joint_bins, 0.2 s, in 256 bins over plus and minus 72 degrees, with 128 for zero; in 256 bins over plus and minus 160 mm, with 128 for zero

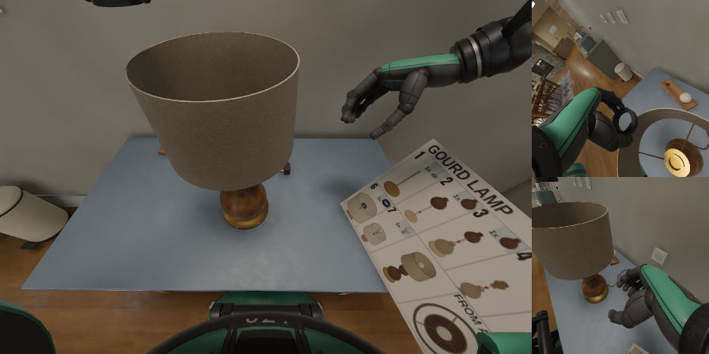R joints 95 80 -73 116 125 -63 9, 418 -177 347, -34 46 -82, 82 57 -1, 47, tips 15 16 124, 21 78 125, 4 78 125, -13 78 122, -27 80 110. L joints 165 24 -122 94 117 -115 122, 421 166 523, 1 0 -100, -23 -97 0, 49, tips 15 -14 124, 24 -79 125, 6 -78 125, -10 -42 56, -22 -42 51. Torso joints 228. Base. Head 0 45. Camera 141 0 550, 60 0 -80, 0 -100 0

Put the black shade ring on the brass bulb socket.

128 128 128 128 128 128 128 126 128 128 128 128 128 128 128 128 128 128 128 128 128 128 128 128 116 126 124 141 129 142 91 128 128 128 128 128 128 128 128 128 128 128 128 128 128 128 128 128 128 128 128 128
